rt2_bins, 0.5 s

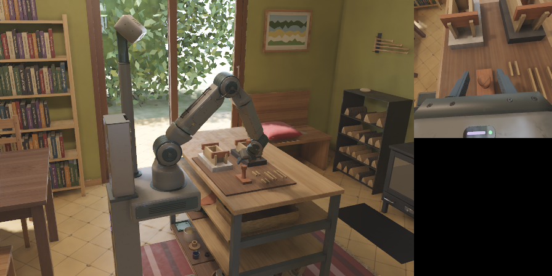R 504 164 126, 1 69 -73, 100 -1 0, 56. Base. Camera -319 -1431 863, 34 88 -32, 94 -35 1

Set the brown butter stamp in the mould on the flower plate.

0 129 128 103 128 128 128 124 128 128 128
